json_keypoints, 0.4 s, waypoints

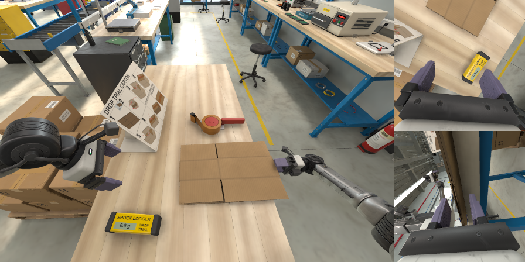R 460 -435 8, 17 98 0, 0 0 -100, 40. L 461 175 250, 6 -42 -91, -99 -14 0, 94. Base. Head -12 50. Camera 235 -16 624, 63 -13 -77, -21 -98 0
{"right": {"points": [439.6, -553.0, 8.3, 460.4, -434.8, 37.9, 460.4, -434.9, -22.0]}, "left": {"points": [453.9, 224.9, 358.6, 405.0, 166.9, 249.6, 517.6, 182.5, 250.1]}, "base": [0.0, 0.0, 0.000], "head": [-0.210, 0.872]}

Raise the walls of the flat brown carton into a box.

{"right": {"points": [428.3, -601.4, 39.8, 452.3, -483.5, 35.1, 452.3, -486.0, 15.3]}, "left": {"points": [453.9, 224.2, 358.5, 405.0, 166.2, 249.5, 517.6, 181.8, 250.0]}, "base": [-0.1, 0.0, 0.000], "head": [-0.212, 0.872]}
